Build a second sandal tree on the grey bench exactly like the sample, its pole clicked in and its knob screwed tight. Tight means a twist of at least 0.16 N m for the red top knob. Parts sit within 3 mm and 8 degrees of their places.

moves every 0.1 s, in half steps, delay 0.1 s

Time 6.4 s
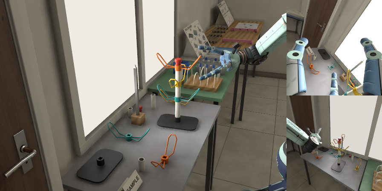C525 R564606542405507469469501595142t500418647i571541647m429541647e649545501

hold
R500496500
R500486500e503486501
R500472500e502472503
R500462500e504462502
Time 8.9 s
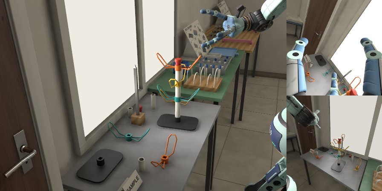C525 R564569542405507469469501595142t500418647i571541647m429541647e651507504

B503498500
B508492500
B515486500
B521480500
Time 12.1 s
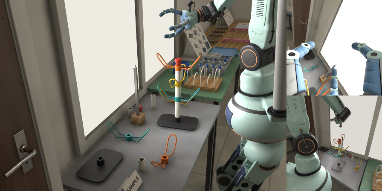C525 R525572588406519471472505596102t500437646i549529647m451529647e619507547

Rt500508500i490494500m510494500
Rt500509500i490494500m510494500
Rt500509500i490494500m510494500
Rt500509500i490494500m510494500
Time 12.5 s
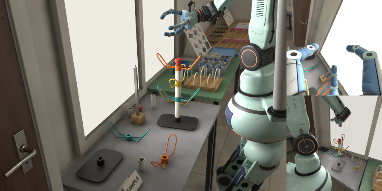C525 R525572588406519471472505596076t500447646i537522647m463522647e619507547

Rt500512500i490494500m510494500
Rt500512500i496497500m504497500
Rt500512500i496497500m504497500
Rt500511500
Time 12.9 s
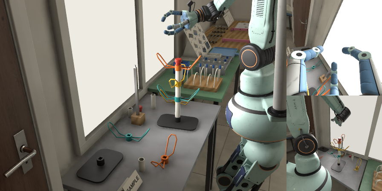C525 R525572588406519471472505596052t500462647i528516647m472516647e619507547

Rt500505499i491495498m509495498
Rt500499500i499500500m501500500
R494512501497500495500t500506498i492496497m508496497
R484528505494500487500t500517495i483491492m517491492
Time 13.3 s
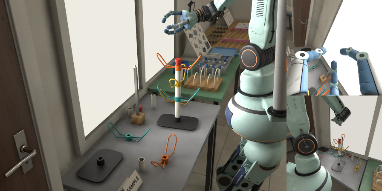C525 R525573588406520471472505596041t500468646i523513646m477513646e619507547

R475544509494500478500t500502499i497499499m502499499
R469558507492502472500t500496502i508505503m492505503
R468558501493504469500
R466554495494504468500
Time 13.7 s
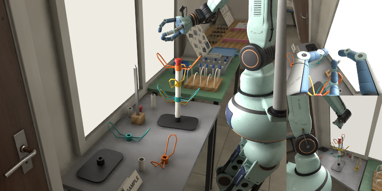C525 R519584589411534470474515595033t500473645i520512645m480512645e615507553

R468548487498504466500
R469544479501506464500
R468540475504508465500
R469538472504508465500
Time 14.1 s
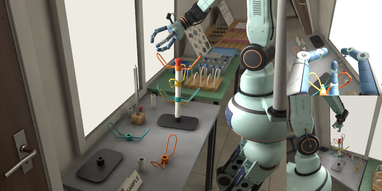C525 R512595586421556473483522596041t500471646i524515646m475515646e612507557

R466540472505510466500
R463544471505510466500
R462554472507510465500
R459560479508510467500
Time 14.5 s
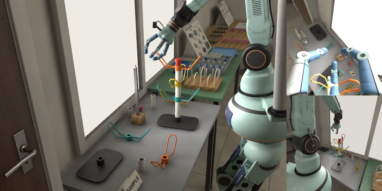C525 R505605580437575480495521598041t500471646i524515646m475515646e608507559

R456564482510512470500
R457568487509512473500
R457574491510512470500
R457578499512512469500
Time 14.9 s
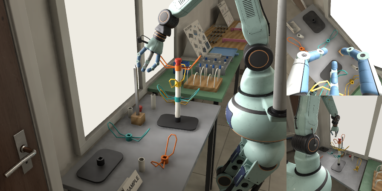C525 R496620577455589491507514599041t500471646i524515646m475515646e593511562

R456582501513514471500
R458584505515516474500
R463582509518516475500
R465584512519516474500
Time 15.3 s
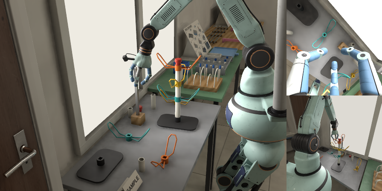C525 R487639578475597504519501598041t500471646i524515646m475515646e571521564

R468582517520518476500
R470582521521518477500
R476580522521518477500
R480578524522518479500
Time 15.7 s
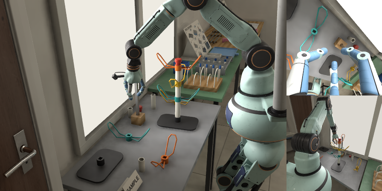C525 R481657582496598521530481594041t500471646i525515646m475515646e552538563

R484576527523518481500
R488578531523518481500
R493568530520516483500
R497550525516512488500
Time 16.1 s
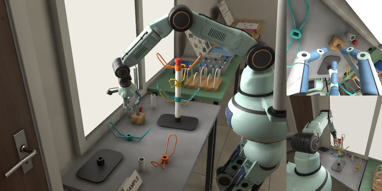C525 R478674589515592536538461584041t500471646i525515646m475515646e537559561

R501530516510506494500
R501512506
hold
hold
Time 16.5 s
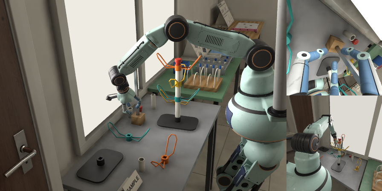C525 R478679592520589541539454580041t500471646i525515646m475515646e533569561

hold
R507508515500498500500
R515516528500496500500
R520516532
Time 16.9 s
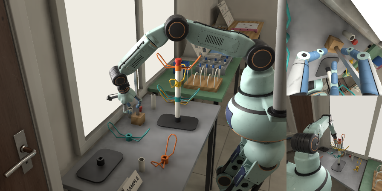C525 R479680594520589541539454580041t500471646i525515646m475515646e533569562

R521512530500498500500
R521512527
R516510523
R508506514
